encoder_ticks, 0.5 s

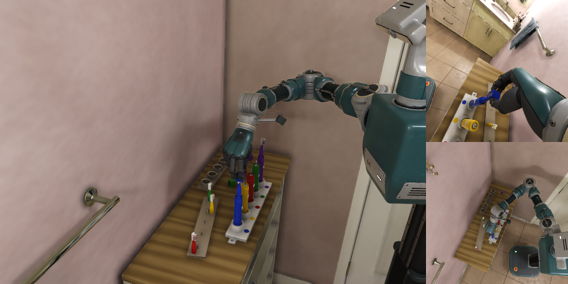R joints 60 74 -63 124 92 -57 -18, 425 -164 1096, 0 1 -100, 45 89 1, 14, tips 15 31 124, 25 59 125, 6 60 125, -10 42 56, -22 42 51. Torso joints 828. Base. Camera 489 792 1703, 2 -89 -46, -100 -3 1
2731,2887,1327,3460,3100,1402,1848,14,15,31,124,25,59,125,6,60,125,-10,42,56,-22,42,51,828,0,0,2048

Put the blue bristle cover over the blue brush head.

2716,2883,1319,3452,3097,1415,1824,0,19,56,115,22,45,120,6,49,121,-11,43,56,-21,41,51,827,0,0,2048
